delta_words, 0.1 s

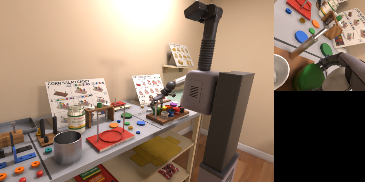R 175 387 1112, -1 100 0, -99 -1 -17, 52, tips 13 6 105, 20 71 105, 5 71 105, -8 36 47. Base. Camera 1317, 1 23 97, 100 -6 0

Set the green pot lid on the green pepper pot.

R left 1 down 6 close 14t502526496i499487499m500486497r500500500 B500500500
